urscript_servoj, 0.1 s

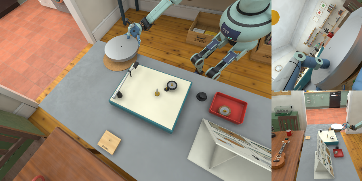R joints 32 74 49 127 86 42, 720 -240 89, 83 46 30, 27 15 -95, 135, tips 0 21 117, 85 59 132, -83 59 133. Torso joints 155. Base. Camera 929 428 625, -11 -47 -87, -87 48 -15
servoj([0.5523, 1.2989, 0.8596, 2.2229, 1.4924, 0.7301])
rq_move(12)
set_thumb([0.000, 0.021, 0.117])
set_index([0.085, 0.059, 0.132])
set_middle([-0.083, 0.059, 0.133])
set_torso([0.155])
set_base([0.000, 0.000, 0.0000])

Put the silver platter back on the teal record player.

servoj([0.5516, 1.3016, 0.8566, 2.2315, 1.5006, 0.7284])
rq_move(39)
set_thumb([0.000, 0.033, 0.091])
set_index([0.080, 0.047, 0.140])
set_middle([-0.078, 0.046, 0.140])
set_base([0.000, 0.000, 0.0001])
